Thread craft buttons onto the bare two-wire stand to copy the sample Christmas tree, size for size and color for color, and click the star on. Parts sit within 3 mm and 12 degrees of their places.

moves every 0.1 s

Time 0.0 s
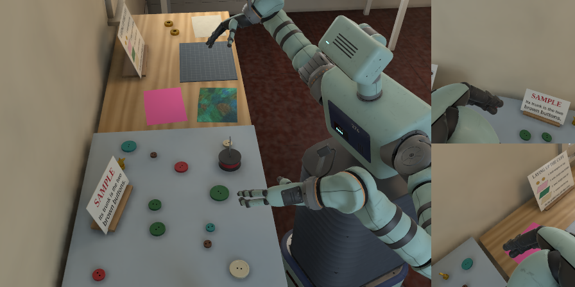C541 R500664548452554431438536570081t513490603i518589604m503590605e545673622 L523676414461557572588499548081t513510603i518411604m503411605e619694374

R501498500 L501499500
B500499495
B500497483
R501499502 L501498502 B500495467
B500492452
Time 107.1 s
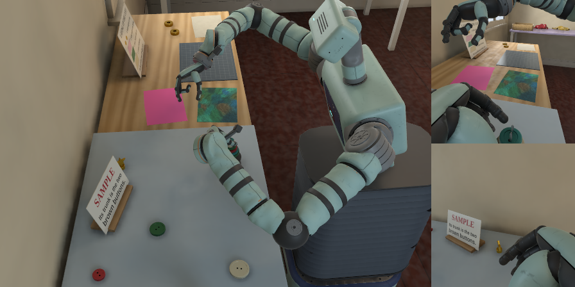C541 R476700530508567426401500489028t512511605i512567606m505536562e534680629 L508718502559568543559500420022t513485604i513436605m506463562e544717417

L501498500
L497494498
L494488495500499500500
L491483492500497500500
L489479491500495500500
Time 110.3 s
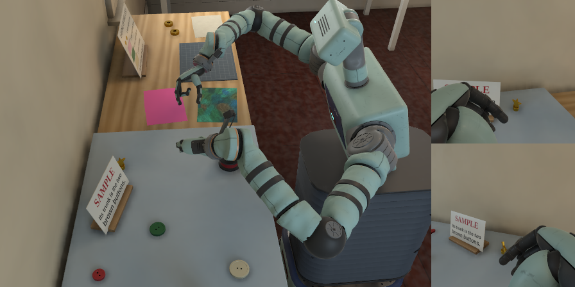C541 R477700523508566426401500489028t512511605i512567606m505536562e534680620 L481699472487567573598500518022t513485604i513436605m506463562e558697392

B501553501
B501558501
B501559501
B501557501
B501551501
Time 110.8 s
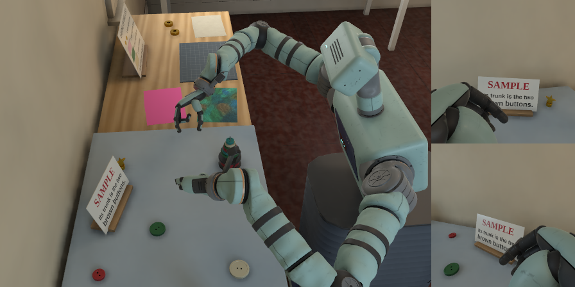C541 R479700490508567426401500489028t512511605i512567606m505536562e536680589 L482700439487567573598500518022t513485604i513436605m506463562e560697361

B501542501
B500529501
B500515500
hold
hold
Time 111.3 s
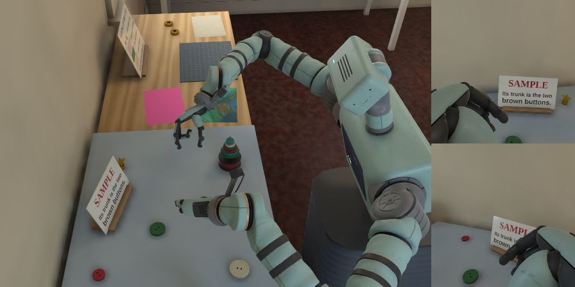C541 R479700476508567426401500489028t512511605i512567606m505536562e537680576 L483700425487567573598500518022t513485604i513436605m506463562e561697348

hold
hold
hold
hold
hold
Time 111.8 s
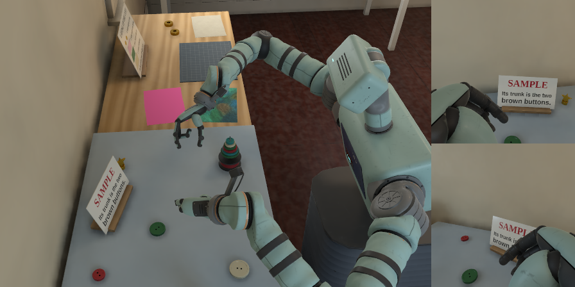C541 R479700476508567426401500489028t512511605i512567606m505536562e536680576 L483700425487567573598500518022t513485604i513436605m506463562e561697348

R500499502t500501500i500499500
R494499505500503500500t500505500i500494500
R488500509500507500500
R482504513501511500500t500505500i500494500
R477508516501513500500t500505500i500494500
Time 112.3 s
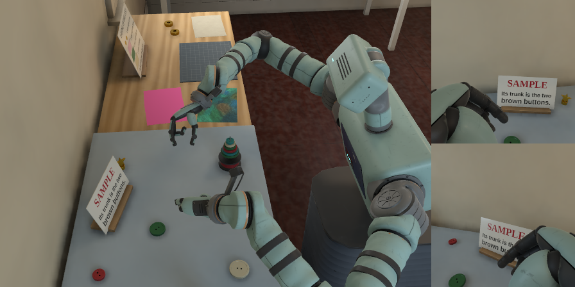C541 R474701480501567426400500499021t512515605i512562606m505536562e536680576 L483700426487567573598500518022t513485604i513436605m506463562e561697348

R475511517501515500500t500504500
R474512518501517501500t500504500
R476512517501517501500t501504499i501495499
R476512516501517500500t500502500i500499500
R477512516502517500500
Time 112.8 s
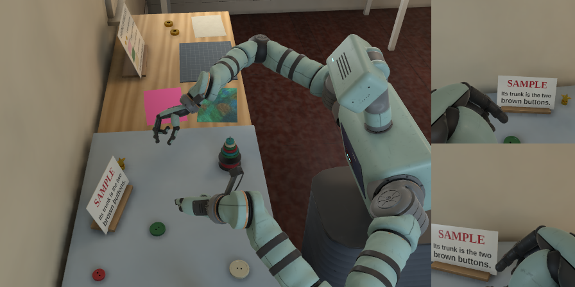C541 R458708490480569430404500528012t513521604i513556605m505536562e534683574 L483700426487567573598500518022t513485604i513436605m506463562e561697348

R477512515502517500500i500502500
R477513515501518500500
R477513514501518500500
R476514514501517500500
R476515514501517500500
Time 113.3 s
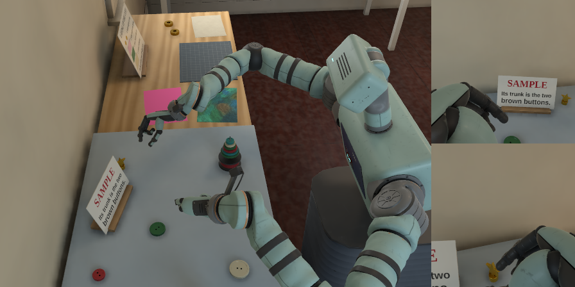C541 R444716498460570441418500557014t513521605i513557605m505536562e529687568 L483700426487567573598500518022t513485604i513436605m506463562e561697348

R476516513501517500500e487508479
R477517511501516500500
R480517508501514500500
R484516505501511500500
R490514501501508500500
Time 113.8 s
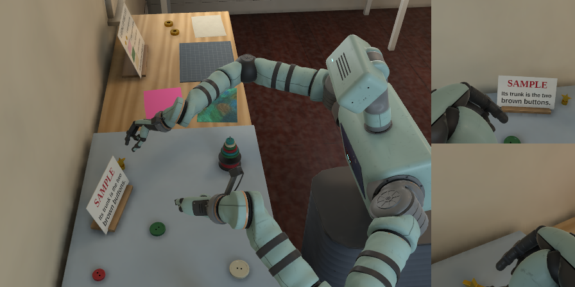C541 R431726503447572455436500577014t513521605i513558605m505536562e524692558 L483700426487567573598500518022t513485604i513436605m506463562e561697348

R495511499501506500500
R498505499
hold
hold
R502499500
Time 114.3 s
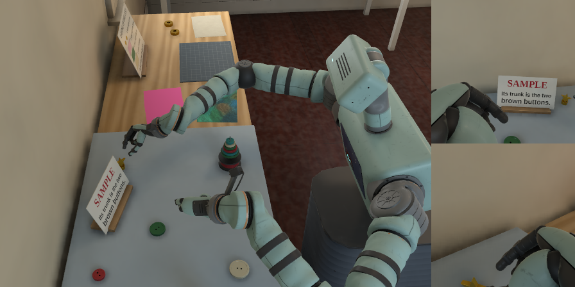C541 R429729503444572458440500580014t513521605i513558605m505536562e522694554 L483700426487567573598500518022t513485604i513436605m506463562e561697348

R501499499
R498501497
R494505495499500500500
R492509493
R492511492
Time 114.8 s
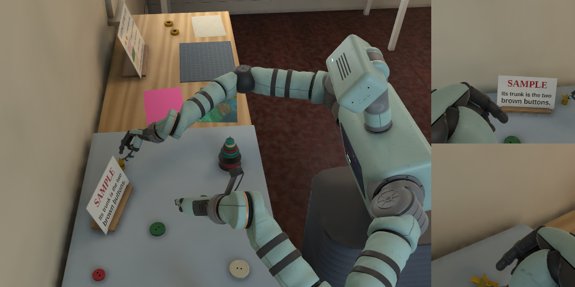C541 R427732501445572458440500580014t513521605i513558605m505536562e521696550 L483700426487567573598500518022t513485604i513436605m506463562e561697348

R494511494
R496510496
R498509497
R499506499
R500502500
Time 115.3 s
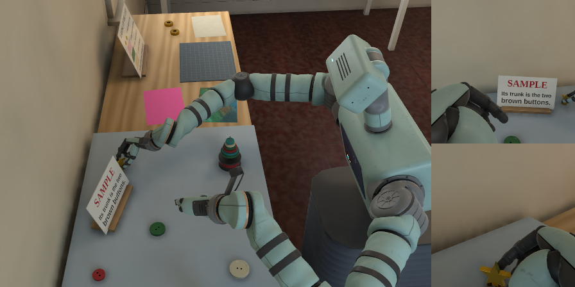C541 R424739498445572458440500580014t513521605i513558605m505536562e520700545 L483700426487567573598500518022t513485604i513436605m506463562e561697348

hold
hold
Rt500504500i500497500
Rt500506500i500495500
Ri500495500
Rt500505500i500495500
